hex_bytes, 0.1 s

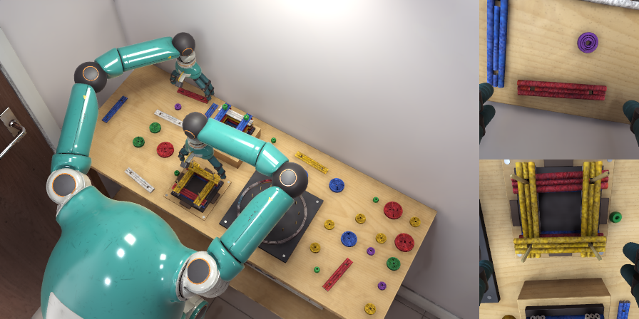R -145 1502 800, 0 100 1, -86 -1 51, 125, tips 0 -74 145, 12 69 147, -12 69 147. L -197 1547 1126, 1 100 3, -91 -1 41, 126, tips 0 72 146, 12 -71 147, -12 -71 146. Base. Camera 1612, -2 88 48, 100 2 0

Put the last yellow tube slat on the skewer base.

7B6725765800800800000800800800800800800800800800800800800800800800017800800800800800800800800800800800800
